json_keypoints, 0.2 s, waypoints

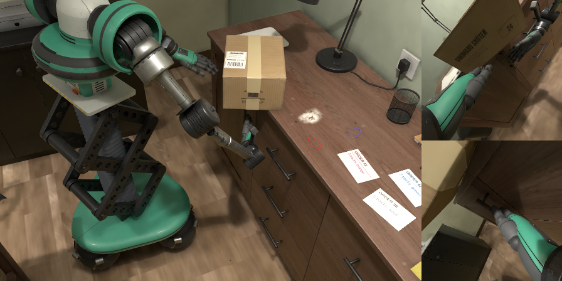R 363 -303 669, -6 99 -12, 97 3 -22, 30, tips 55 104 74, 26 143 97, 4 153 102, -18 145 98, -40 123 85. L 377 -75 791, 10 -2 -100, -66 75 -8, 29, tips 55 -104 74, 27 -143 97, 4 -153 102, -17 -144 98, -40 -123 85. Camera -499 -1064 1764, 49 50 -71, 69 -72 -3
{"right": {"points": [370.5, -422.1, 683.0, 339.2, -303.9, 674.2, 387.8, -302.4, 663.2], "thumb": [55.1, 103.5, 74.3], "index": [26.3, 143.5, 96.7], "middle": [4.1, 153.1, 102.3], "ring": [-17.7, 145.0, 97.6], "little": [-39.9, 123.0, 84.7]}, "left": {"points": [365.7, -72.8, 910.1, 360.9, -56.8, 788.7, 393.6, -93.6, 792.6], "thumb": [55.3, -103.9, 74.1], "index": [26.8, -143.3, 96.7], "middle": [4.3, -153.3, 101.8], "ring": [-17.4, -144.4, 97.9], "little": [-40.0, -122.6, 85.4]}}

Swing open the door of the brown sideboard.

{"right": {"points": [375.7, -404.9, 683.4, 345.9, -286.4, 674.0, 394.3, -285.5, 662.9], "thumb": [55.9, 103.4, 75.1], "index": [26.3, 142.6, 96.8], "middle": [4.1, 153.2, 102.2], "little": [-39.9, 122.8, 84.3]}, "left": {"points": [365.4, -72.6, 909.9, 360.6, -56.6, 788.5, 393.3, -93.4, 792.4], "thumb": [55.4, -103.8, 74.1], "index": [26.9, -142.7, 97.2], "middle": [4.2, -153.4, 101.7], "ring": [-17.4, -144.2, 98.0], "little": [-39.9, -122.5, 85.5]}}
